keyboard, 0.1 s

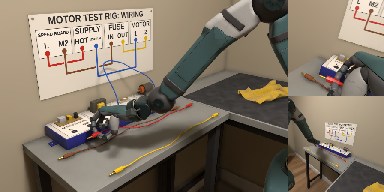R -146 408 734, -53 83 -17, -68 -29 67, 1, tips 18 35 106, 18 58 107, 7 45 63. Base. Camera 459, 0 35 94, 100 0 0

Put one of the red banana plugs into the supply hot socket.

> d1 r9 w2 i5 q2 j2 x1 thumb 1 1 -1
